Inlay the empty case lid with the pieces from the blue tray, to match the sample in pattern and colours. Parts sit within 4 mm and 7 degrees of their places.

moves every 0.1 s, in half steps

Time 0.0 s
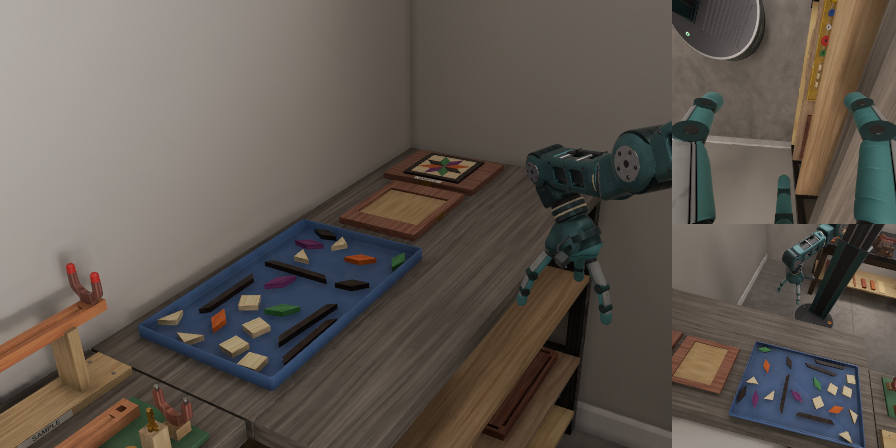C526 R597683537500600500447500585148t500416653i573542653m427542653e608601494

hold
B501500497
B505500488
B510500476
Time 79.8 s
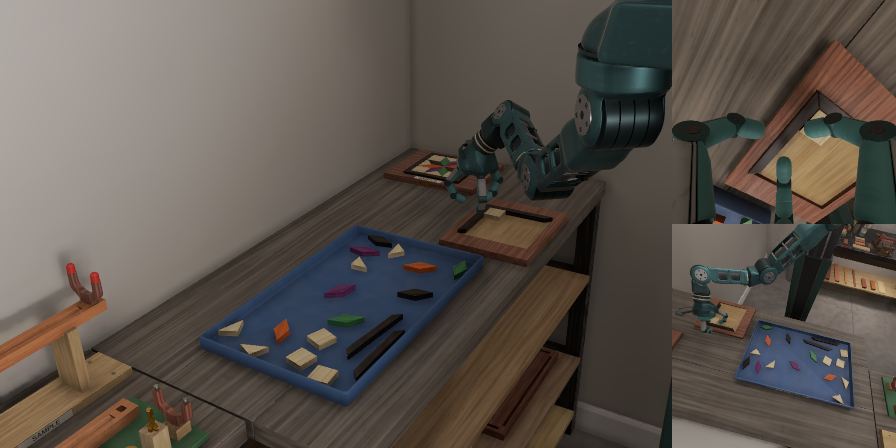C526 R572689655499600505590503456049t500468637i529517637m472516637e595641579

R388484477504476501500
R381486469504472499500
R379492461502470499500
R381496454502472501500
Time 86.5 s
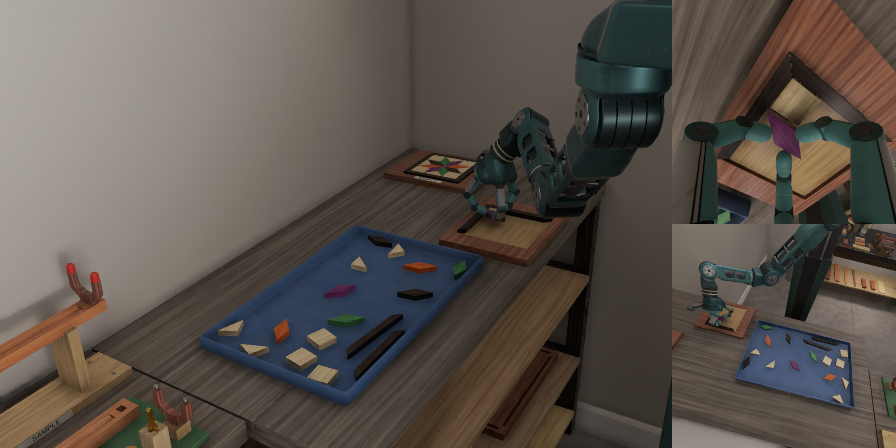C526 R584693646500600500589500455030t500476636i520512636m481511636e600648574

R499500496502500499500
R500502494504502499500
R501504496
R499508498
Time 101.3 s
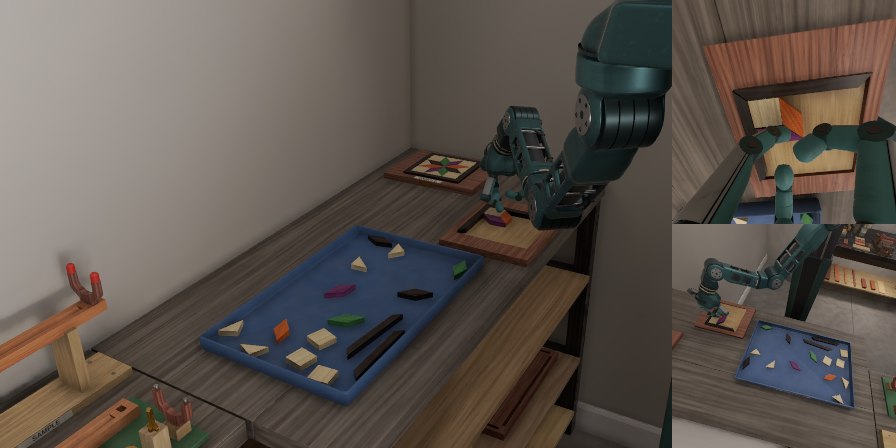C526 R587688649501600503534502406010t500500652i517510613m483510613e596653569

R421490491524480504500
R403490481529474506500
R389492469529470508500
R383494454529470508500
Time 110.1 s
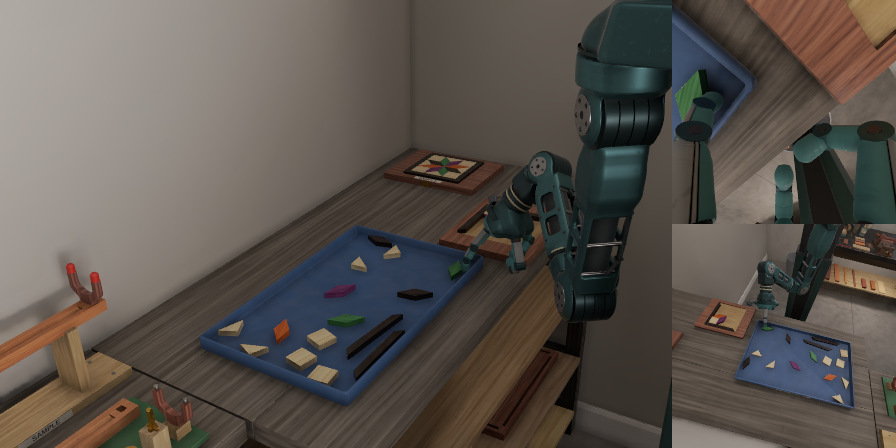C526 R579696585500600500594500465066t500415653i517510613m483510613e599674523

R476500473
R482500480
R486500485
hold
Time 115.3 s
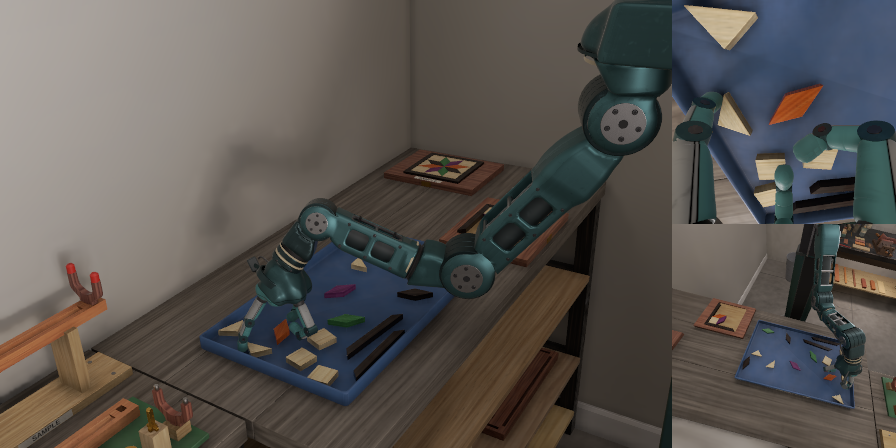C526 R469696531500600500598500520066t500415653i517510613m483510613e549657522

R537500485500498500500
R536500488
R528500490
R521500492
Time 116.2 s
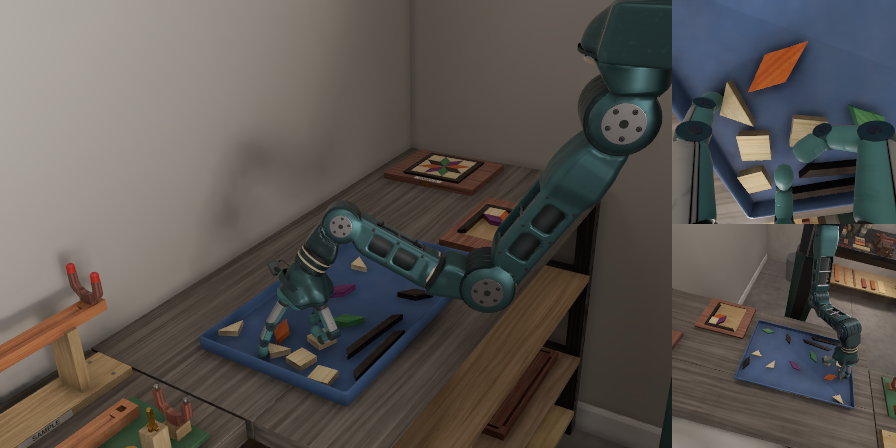C526 R479696527500600500598500521066t500415653i517510613m483510613e557662520

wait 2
R498498501
R498494501
R498480501
R495468504
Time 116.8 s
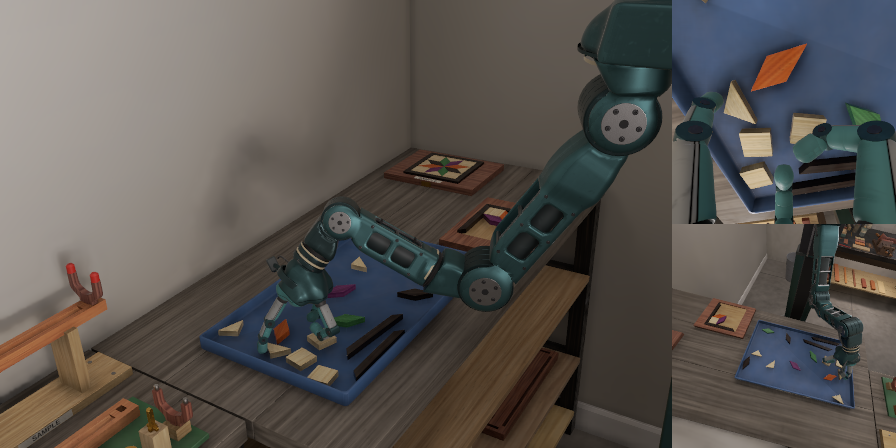C526 R479693527500600500598500521066t500415653i517510613m483510613e556662520

R474464511499500502500
R453468524499500504500
R432478538501500504500
R420490547
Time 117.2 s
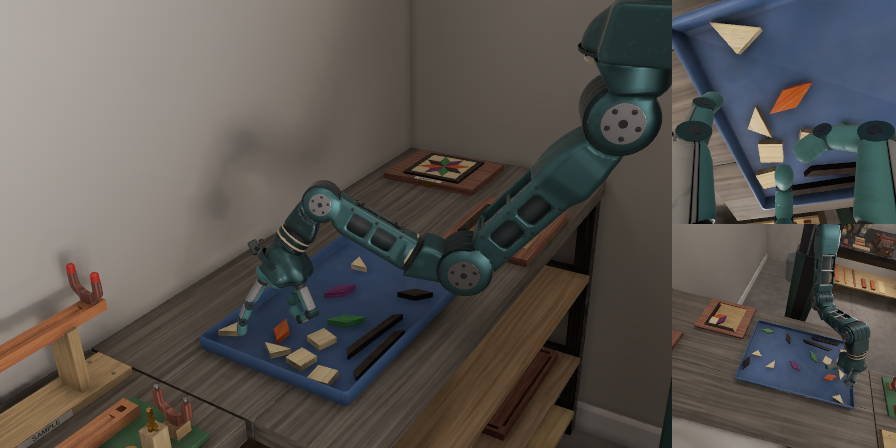C526 R468687533498600500598502521066t500415653i517510613m483510613e548656523

R427498550
R444504545500500500500
R464508535499500498500
R478508525499500498500
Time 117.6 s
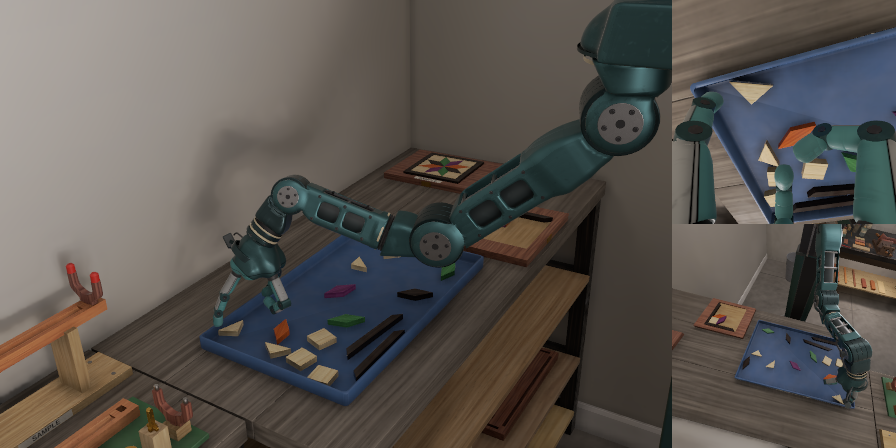C526 R457688542500600500598500521066t500415653i517510613m483510613e537645528

R489506511
hold
hold
hold
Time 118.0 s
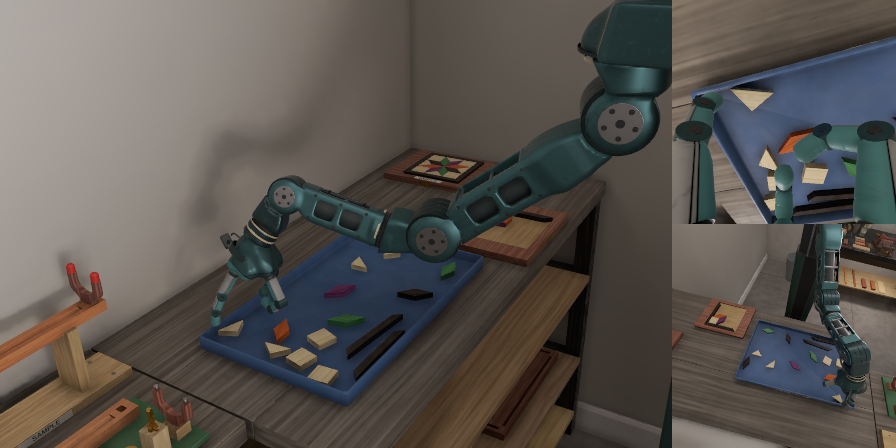C526 R456689543500600500598500521066t500415653i517510613m483510613e536643529

hold
R500512500
R500524500
R502530499
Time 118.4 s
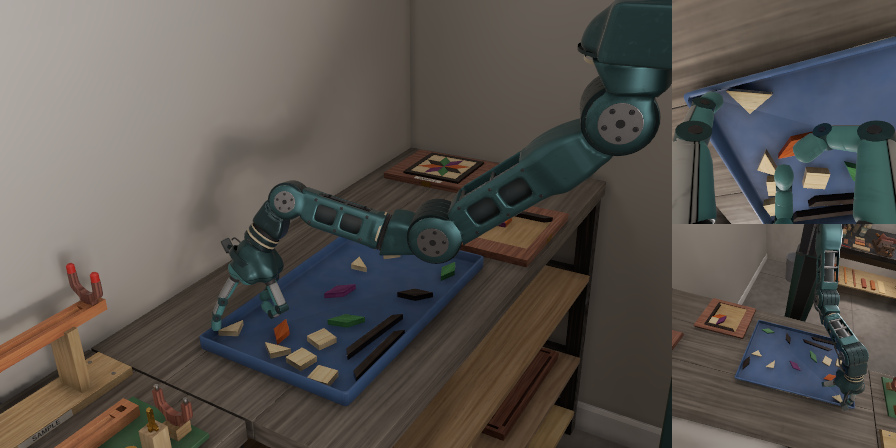C526 R456691543500600500598500521066t500415653i517510613m483510613e536643529

R500528500500502500500
R500520500
R500510500
R506504507t500500499
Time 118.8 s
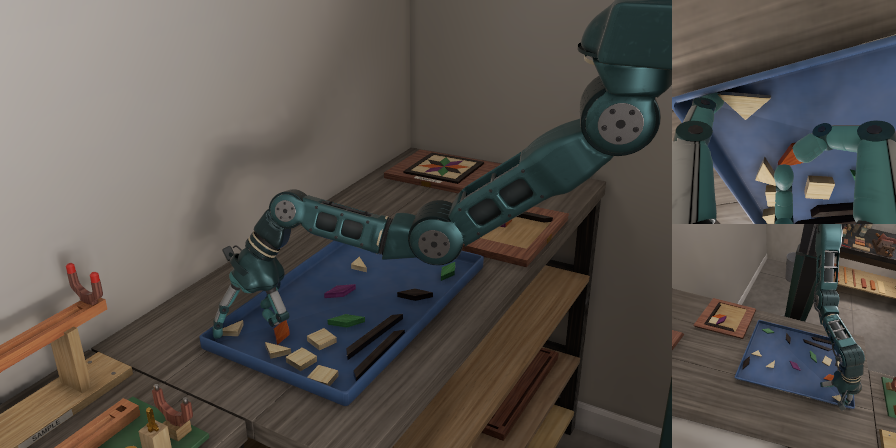C526 R456696543500600500598500520066t500416653i517510613m483510613e537644529

R512502513
R518500520
R523500525
R529500529
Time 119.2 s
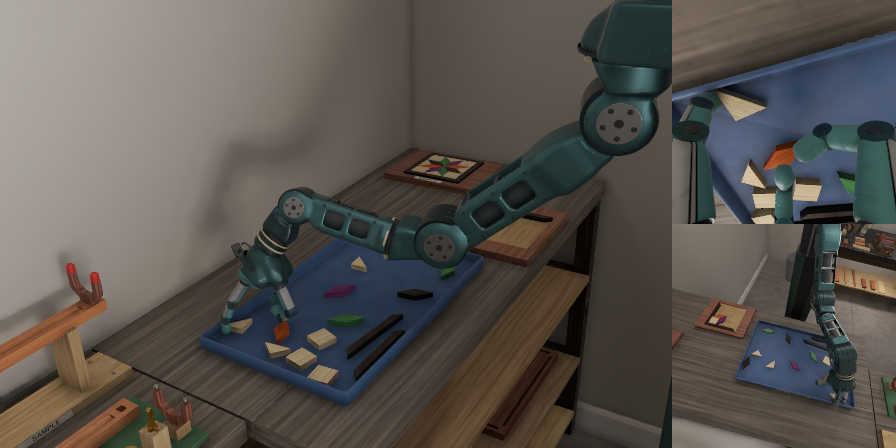C526 R460696547500600500598500520066t500416652i517510613m483510613e540646531

R530498533
R532500533
R530500533
R526500528
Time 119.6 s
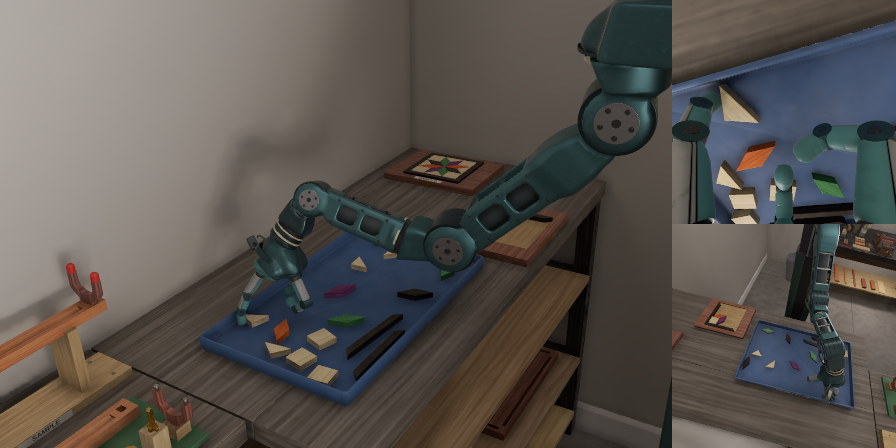C526 R467696554500600500598500520066t500416652i517510613m483510613e544650533

R521500523
R517500516
R512500513
hold
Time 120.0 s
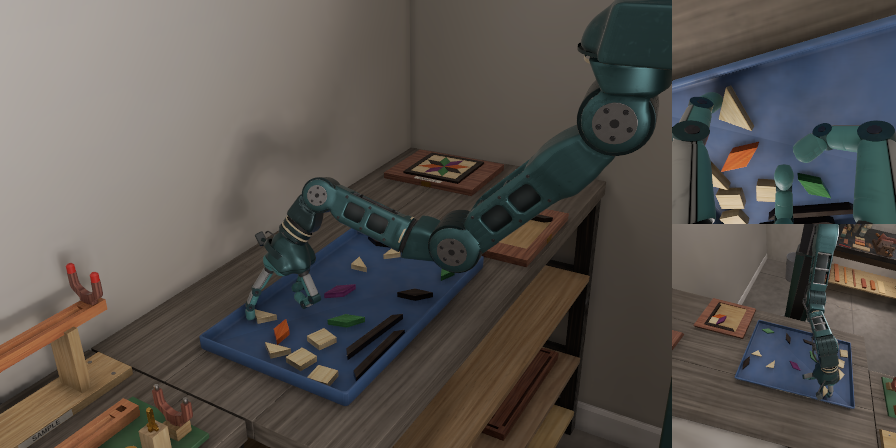C526 R470696558500600500598500520066t500416652i517510613m483510613e547652535

R501500502
hold
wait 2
R510500497
R517500495
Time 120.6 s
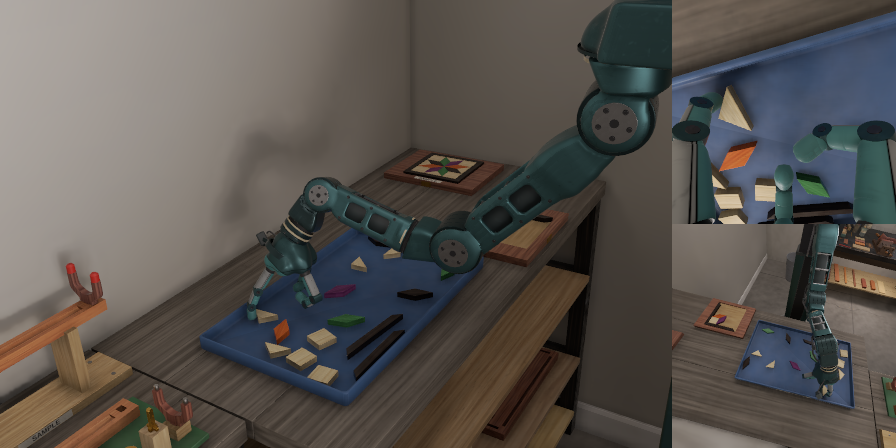C526 R471696557500600500598500520066t500416652i517510613m483510613e547652535

R520500497
R516500498
R510500497
hold
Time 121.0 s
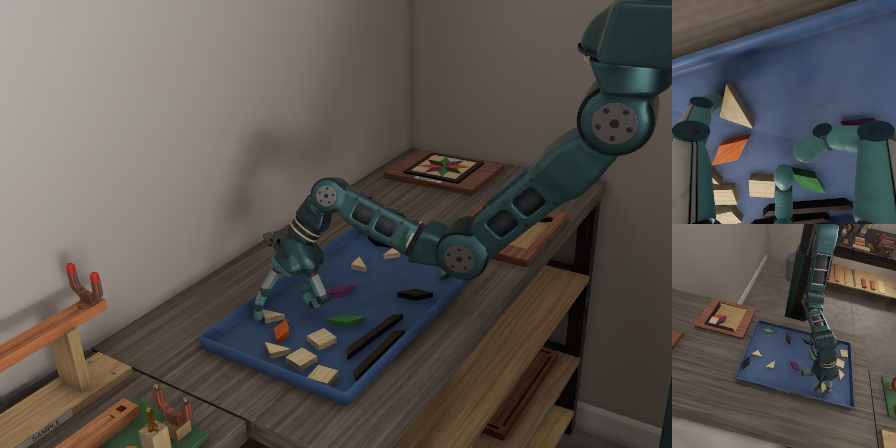C526 R474696557500600500598500520066t500416652i517510613m483510613e550654534

hold
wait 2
R498498501
R496492501
R498482501
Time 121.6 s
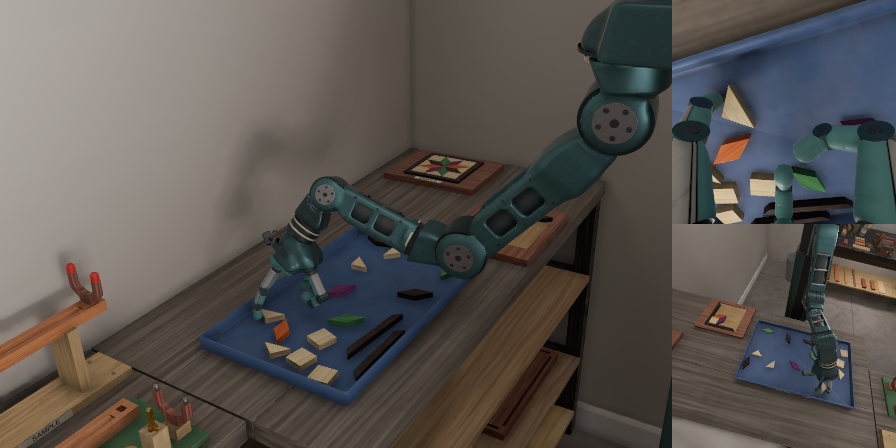C526 R474695557500600500598500520066t500416652i517510613m483510613e549654534

R499470496
R502462479502500501500
R507462457503498503500
R517474427501498504500
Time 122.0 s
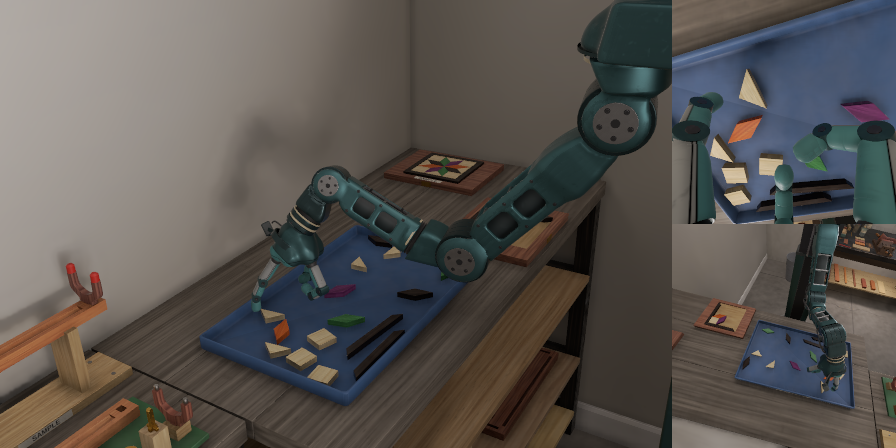C526 R474687551498600501598502521066t500416652i517510613m483510613e549655532

R526486408
R538496404
R545504415
R545510431
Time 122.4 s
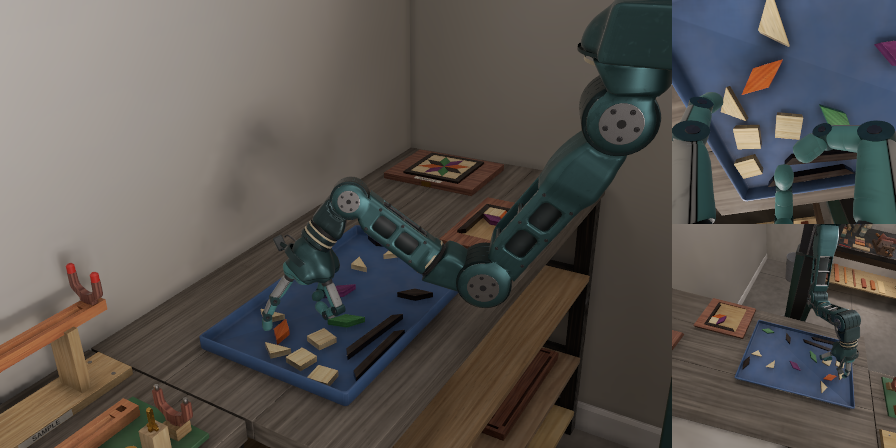C526 R483687531497600501598503521066t500416652i517510613m483510613e556662522

R539512447497500497500
R528510465496502495500
R519510478
R509506489499500498500
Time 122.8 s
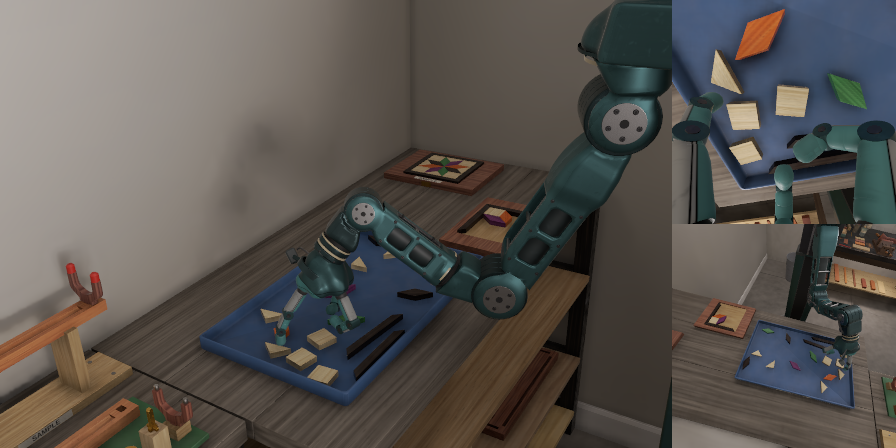C526 R488689524499600500598501520066t500416652i517510613m483510613e561665518

hold
hold
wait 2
R500512500
R502522499
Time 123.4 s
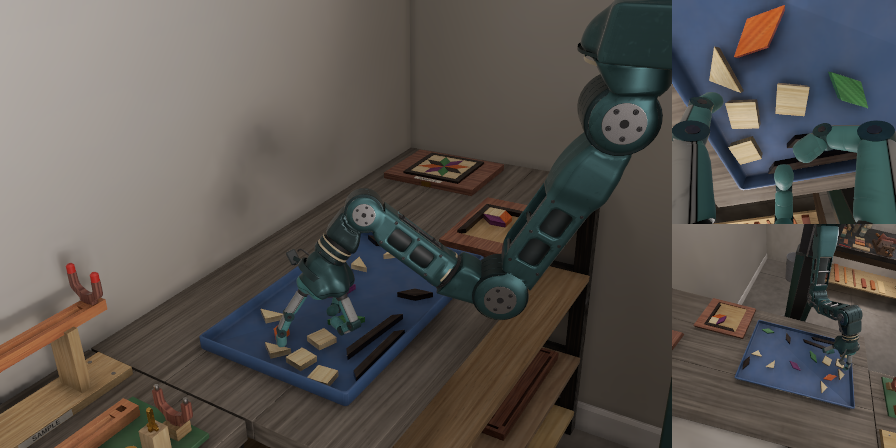C526 R488690524499600500598501521066t500416652i517510613m483510613e562665518

R502528499
R500526500
R501520502
R501512502
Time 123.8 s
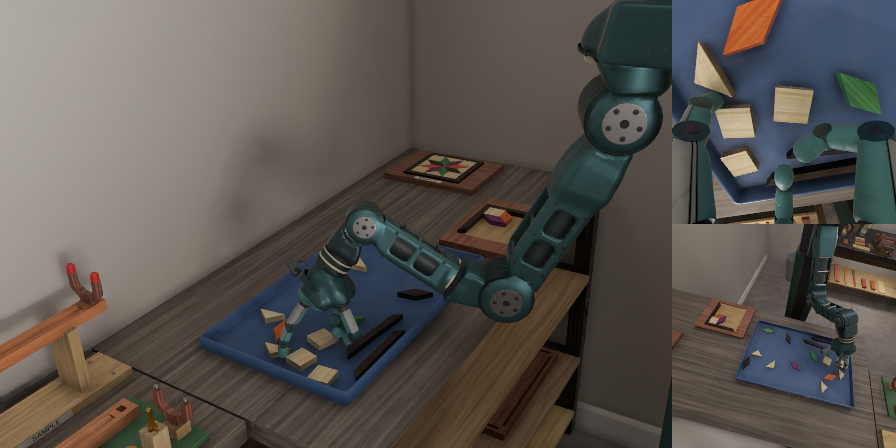C526 R489695524500600500598500521066t500416652i517510613m483510613e564667518

R496504507
R489500513
R485500514
R489500511
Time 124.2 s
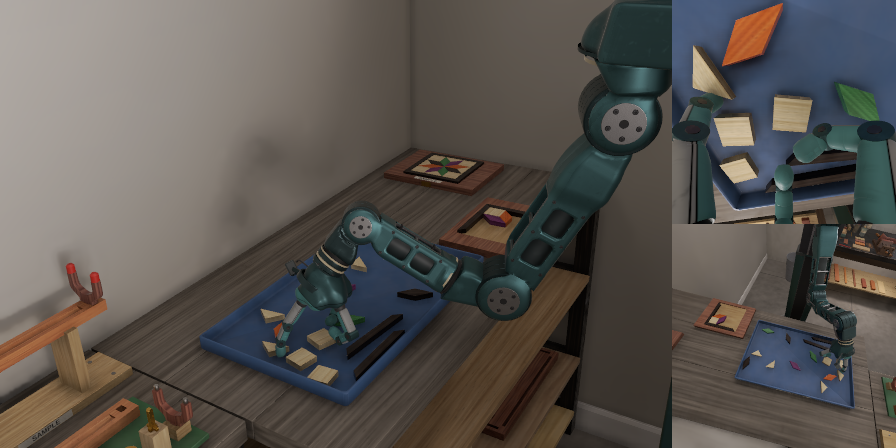C526 R487696527500600500598500520066t500416652i517510613m483510613e563666519

R494500508
hold
hold
hold
hold
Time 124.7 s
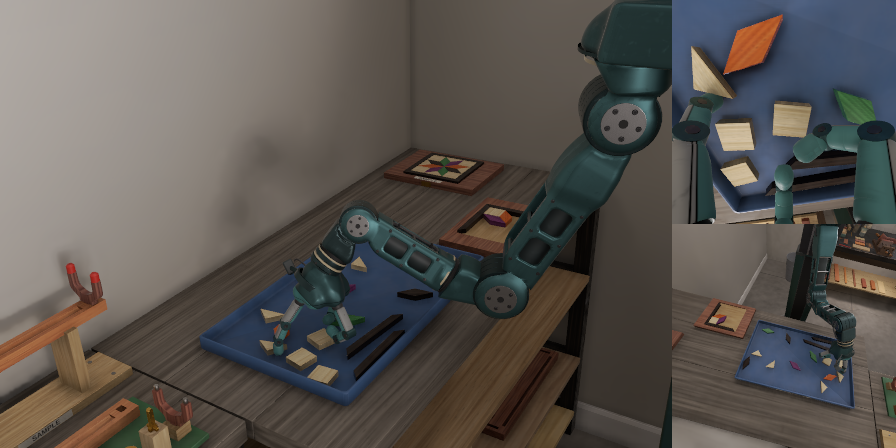C526 R486696528500600500598500521066t500416652i517510613m483510613e562665519

R501498498
R501492498
R501480498
R501470504
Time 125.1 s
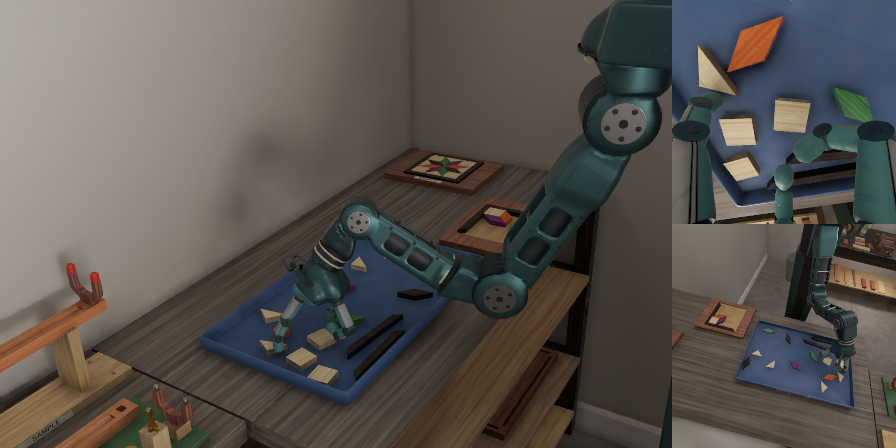C526 R486693527499600500598501521066t500416652i517510613m483510613e562665519

R498464523501504502500
R498464551501512504500
R504470580502520508500
R510478601503524510500
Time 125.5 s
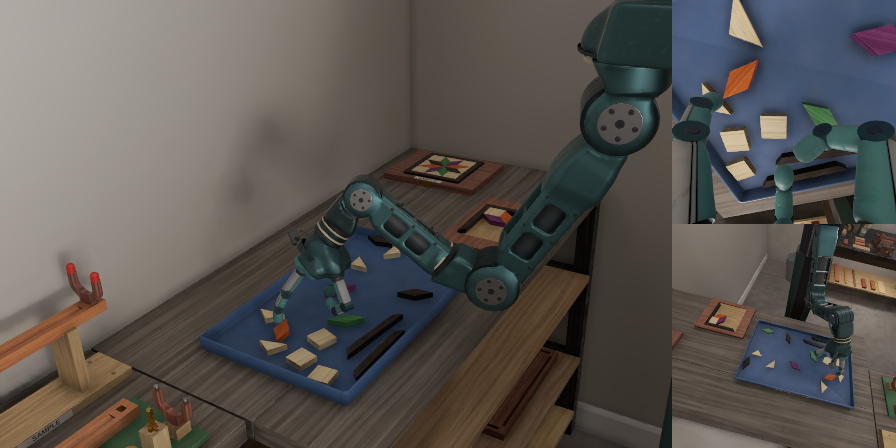C526 R486686540495600501599505510066t500416652i517510613m483510613e560664523

R520484617503526510500
R529486625504530507500
R539490624504530507500
R548494621504530507500
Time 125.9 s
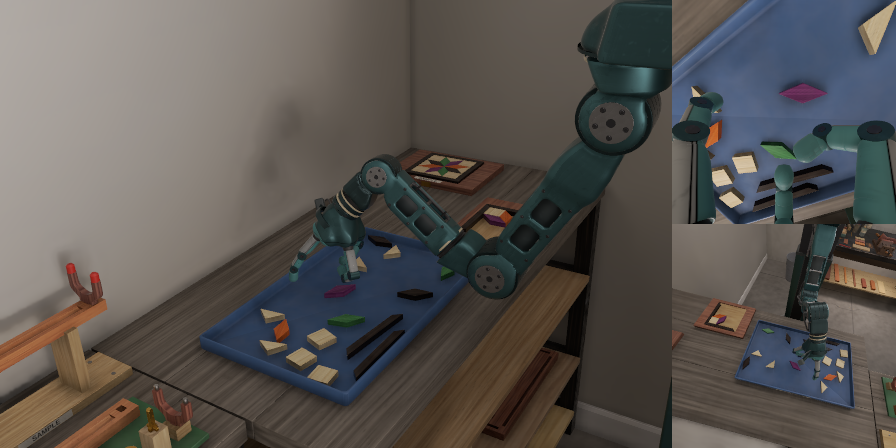C526 R493684566490599505599511490066t500416652i517510613m483510613e563664532

R560498616504530505500
R567500612503530503500
R573504606502530501500
R580510602502532501500
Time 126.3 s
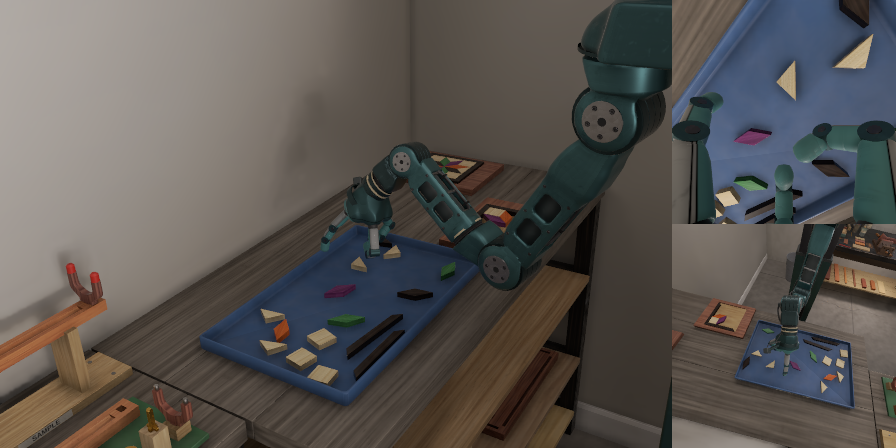C526 R508684589489599508594513468066t500416652i517510613m483510613e570664539

R588514594502532501500
R593516586502530499500
R591516572499526498500
R585518559499524498500
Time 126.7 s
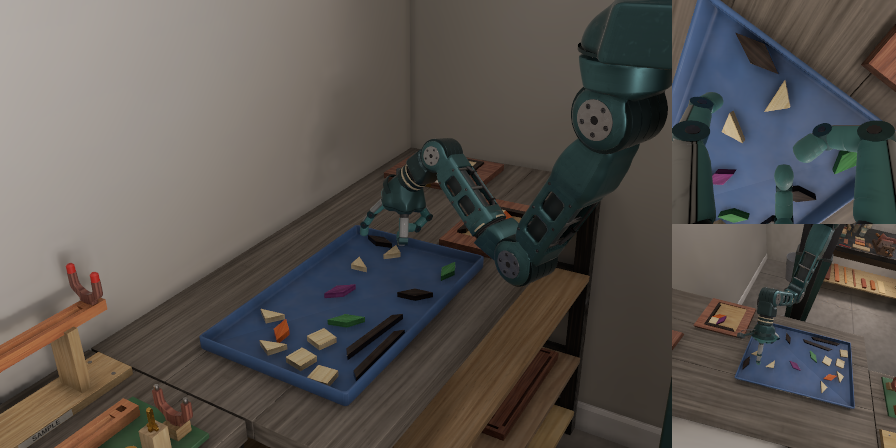C526 R527687607491599510585513449066t500416652i517510613m483510613e578665544

R573518544499520498500
R559518533499516498500
R541516522499512498500
R526512511499508498500
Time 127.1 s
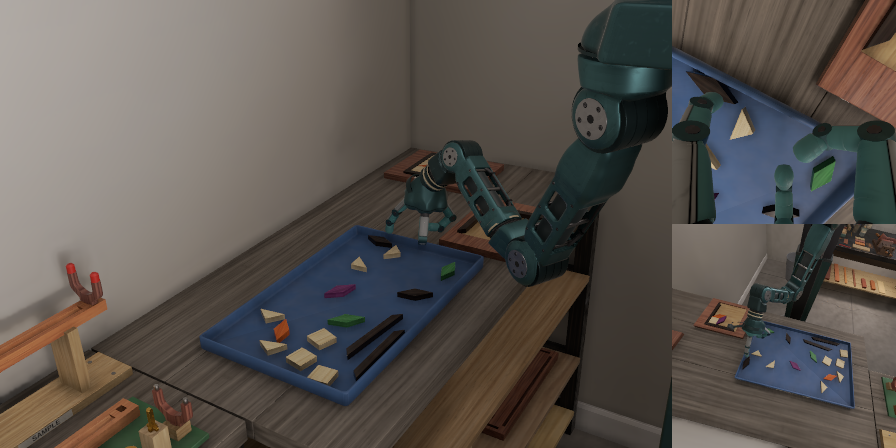C526 R539691613493599511579512440066t500416652i517510613m483510613e583666544

R514506504
hold
hold
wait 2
R501512498
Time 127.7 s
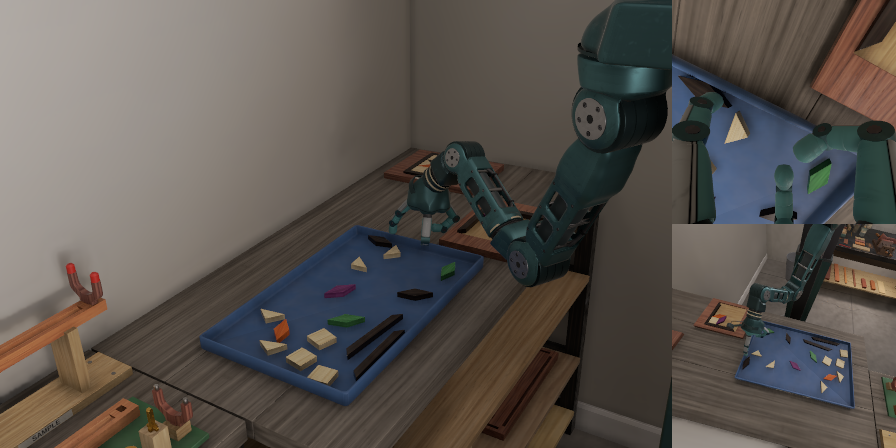C526 R540692613493599511578512439066t500416652i517510613m483510613e584667544

R501522498
R501528498498500499500
R500526500
R500520500500500500500
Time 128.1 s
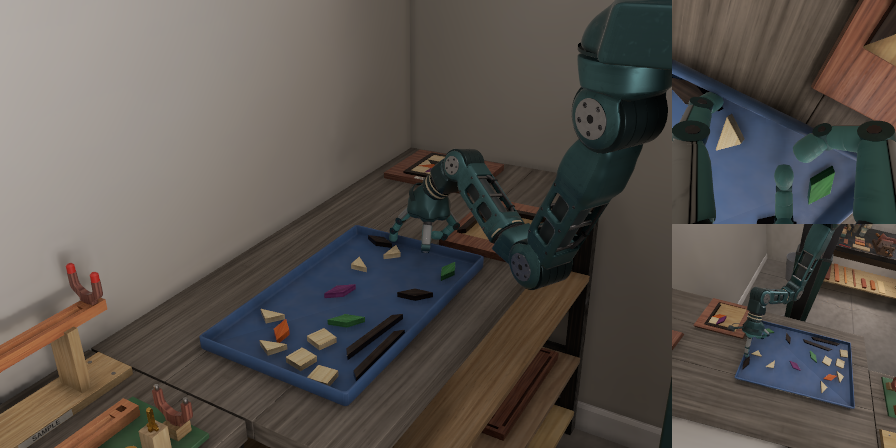C526 R540697613494599509578511439066t500416652i517510613m483510613e585667543

R500512500
R493504504
R484500509
R474500518
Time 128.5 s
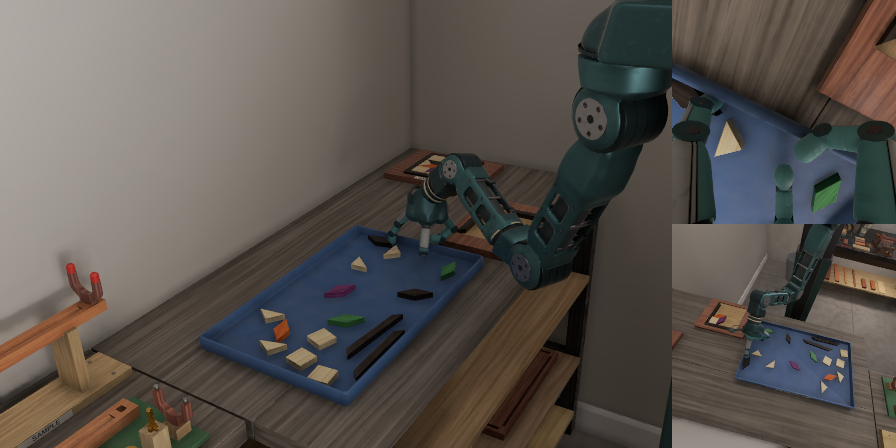C526 R539698614493599510578511439066t500416652i517510613m483510613e584667543

R467500522
R465500522
R468500519
R477500515
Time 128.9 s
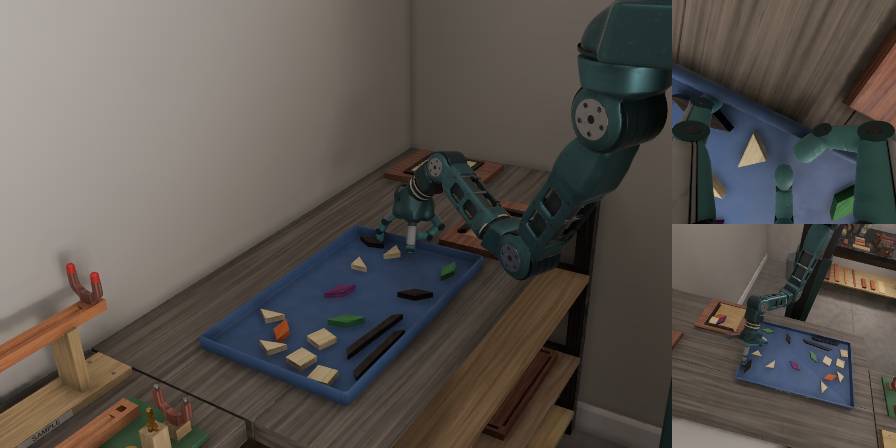C526 R532699618494599510578511439066t500416652i517510613m483510613e580664547

R486498510
R493498504
hold
R500500500
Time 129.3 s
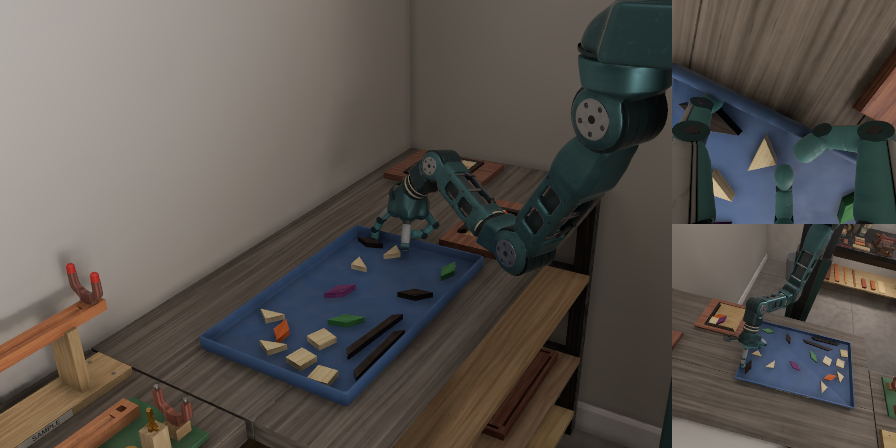C526 R530698620493599510578511439066t500416652i517510613m483510613e579663549

hold
hold
R498500492
R494500487
R493500481
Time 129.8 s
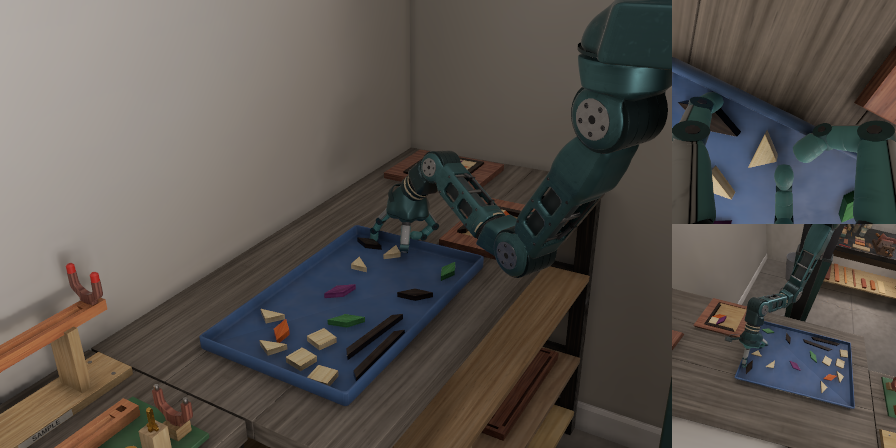C526 R529698618493599510578511439066t500416652i517510613m483510613e579664548

R492500479
R495500481
R496500487
hold
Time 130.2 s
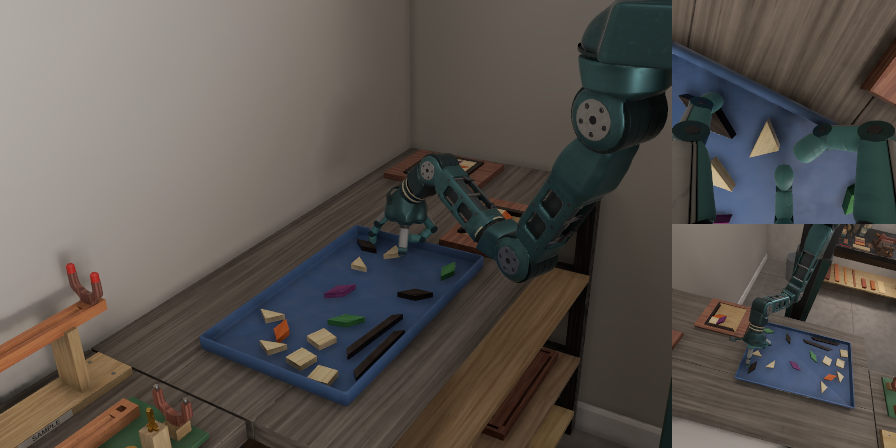C526 R528698615493599510578511439066t500416652i517510613m483510613e579665546

R498500499
hold
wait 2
R501498502
R501494504
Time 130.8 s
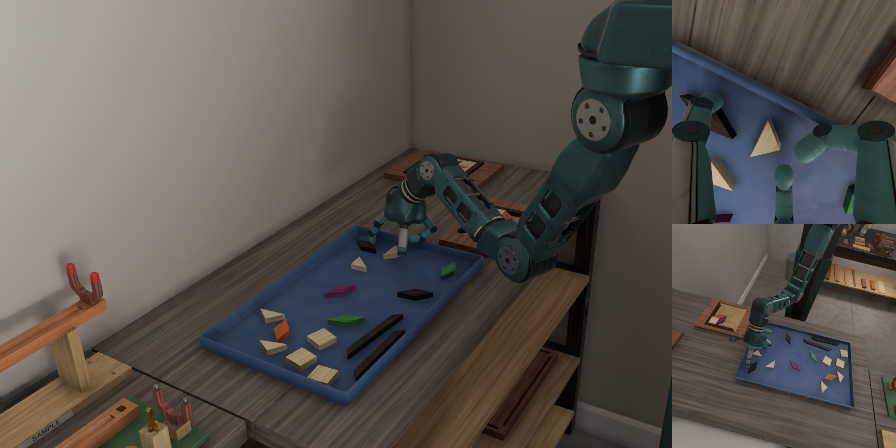C526 R528698615493599510578511439066t500416652i517510613m483510613e579665546

R501484502
R501472502
R500458500
R500450500
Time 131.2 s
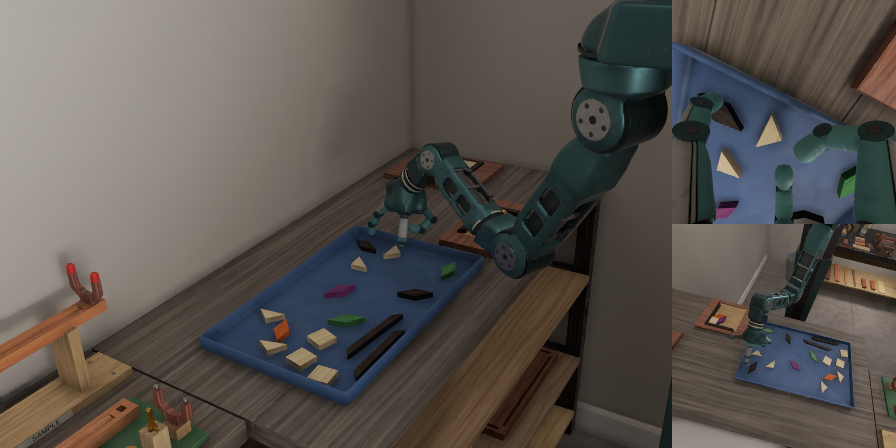C526 R528692615493599510578511439066t500416652i517510613m483510613e578664547

R500456500
R500466500
R500480500
hold
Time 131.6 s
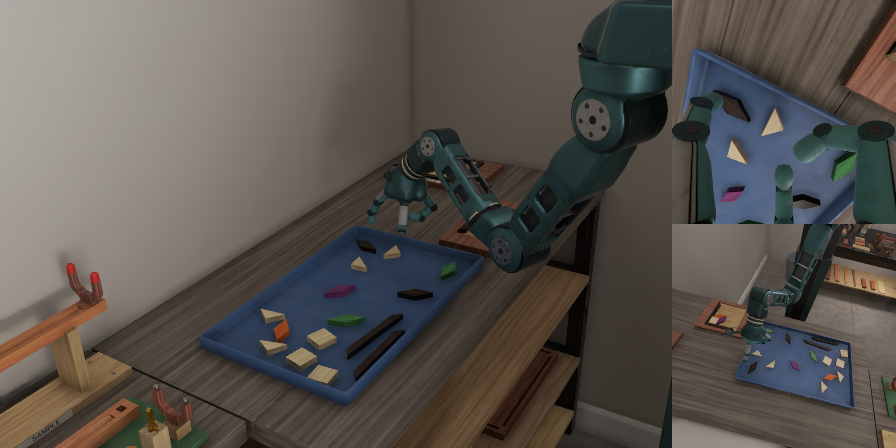C526 R528685615493599510578511439066t500416652i517510613m483510613e576662550

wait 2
Ri501500504m499501504
Ri508505521m491505521
Ri529517538m470517538
Rt500500501i544525535m456526535
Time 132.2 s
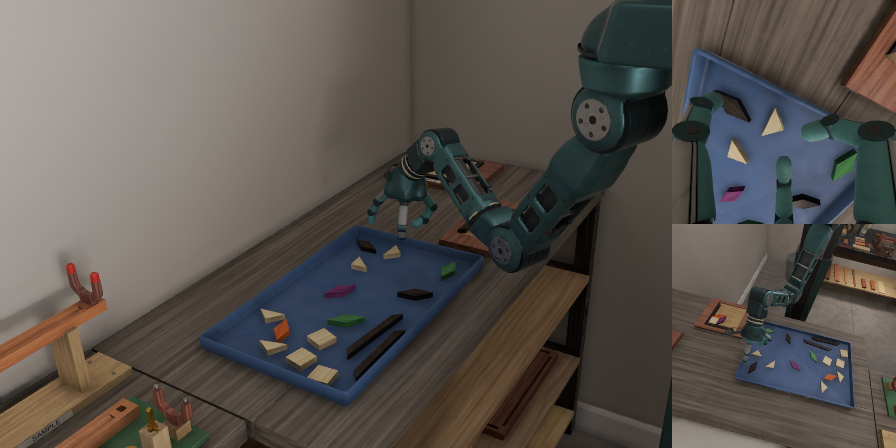C526 R528685615493599510578511439091t500416652i533519643m467519643e576662550

Ri547527518m453527518
hold
hold
Ri505503499m495503499
